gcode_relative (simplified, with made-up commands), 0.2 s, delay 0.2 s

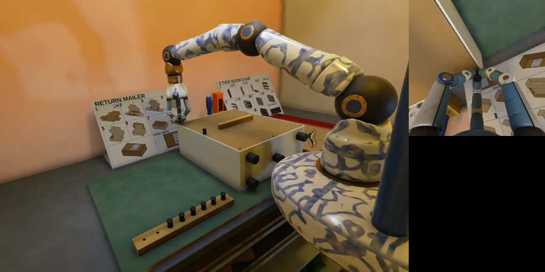R 670 124 173, 0 -1 -100, 88 47 0, 6, tips 0 -10 145, 10 6 146, -9 5 146. Base. Camera -130 567 434, 76 -54 -35, -60 -80 -7

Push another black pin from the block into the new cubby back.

G91 G1 X0.1 Y-0.3 Z-4.6 A0.0 B0.0 C0.0 S23.6
M100 (middle) 1.0 -0.9 -1.1
